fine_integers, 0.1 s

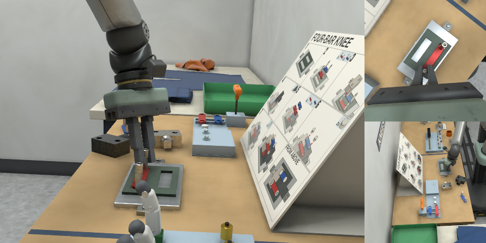R 234 -386 38, -27 -18 -95, -65 76 4, 11. Camera -444 -470 282, 97 3 -25, 4 -100 4
23425,-38567,3759,9931,-26372,1137,1127

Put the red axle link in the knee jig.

23531,-38542,3706,9789,-26325,1667,3
